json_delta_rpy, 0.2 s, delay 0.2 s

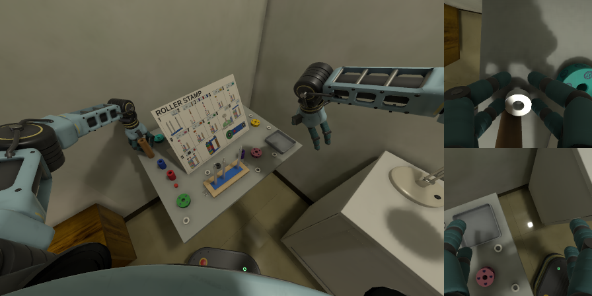R 552 -259 212, 19 -41 -89, -90 -43 0, 112, tips 19 -66 131, 19 66 131, -19 66 131, -19 -66 131. L 554 449 27, 0 0 -100, 82 -58 0, 17, tips 19 18 131, 19 -15 130, -19 -22 132, -19 23 132. Base. Head 7 51. Camera 130 10 592, 62 8 -78, 12 -99 0

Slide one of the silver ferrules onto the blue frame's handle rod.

{"left": {"position": {"x": -0.1, "y": -0.4, "z": 0.8}, "grip": 0.23, "ring": {"ring_x": 0.0, "ring_y": -1.3, "ring_z": -0.4}}}
